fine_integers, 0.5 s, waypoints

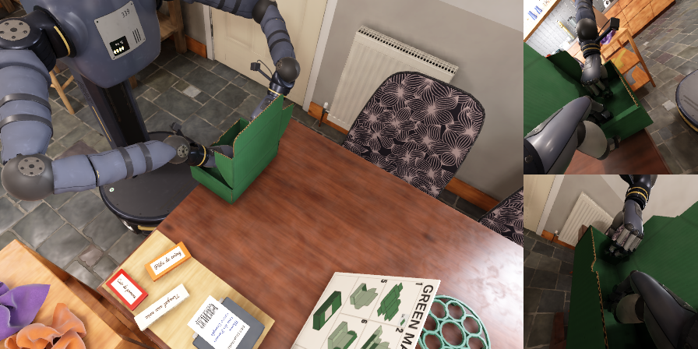R 492 -18 766, 16 14 -98, 48 86 20, 0, tips 13 49 121, 21 44 123, 5 52 125, -12 50 121, -27 53 110. L 494 129 800, 1 -9 -100, -5 99 -9, 18, tips 16 -32 123, 21 -64 125, 4 -65 124, -13 -67 121, -27 -68 109. Base. Camera 865 -443 1612, -28 47 -84, 81 59 6
49179,-1787,76553,7646,29091,2642,0,1262,4922,12146,2096,4430,12265,517,5169,12491,-1219,5050,12146,-2709,5335,10958,49388,12929,80033,-723,31316,-1401,1795,1581,-3166,12303,2145,-6406,12487,416,-6516,12377,-1255,-6676,12103,-2699,-6848,10909,0,0,0

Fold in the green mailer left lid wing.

49234,-2458,74129,7834,29182,2247,0,1871,7404,10770,1909,3328,11703,469,4123,12054,-1220,5044,12147,-2702,5331,10959,49254,16039,87807,-4098,29938,-7469,4159,1527,-1884,12468,2148,-7504,12533,414,-7553,12520,-1258,-7622,12167,-2760,-7730,10905,-4,-1,6
